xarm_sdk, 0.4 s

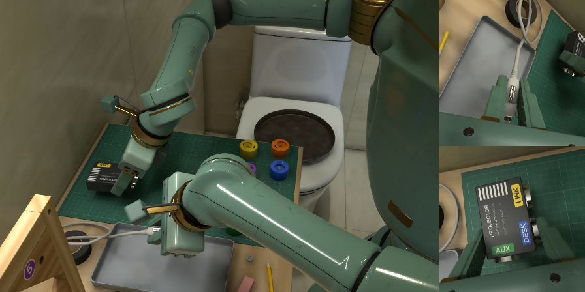R 596 -287 48, 41 -26 -87, -55 -83 -1, 62. L 597 -101 90, 31 -51 -80, -40 -84 38, 14. Camera 710 353 678, -33 -67 -66, -89 45 0
right.set_servo_cartesian([596.1, -287.0, 47.6, -179.2, -29.0, -34.0])
right.set_gripper_position(477)
left.set_servo_cartesian([596.6, -101.0, 90.2, 154.9, -27.4, -13.1])
left.set_gripper_position(112)

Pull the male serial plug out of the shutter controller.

right.set_servo_cartesian([595.5, -286.9, 19.1, -180.0, -28.7, -34.7])
right.set_gripper_position(399)
left.set_servo_cartesian([596.3, -101.2, 90.5, 154.9, -27.5, -13.1])
left.set_gripper_position(0)
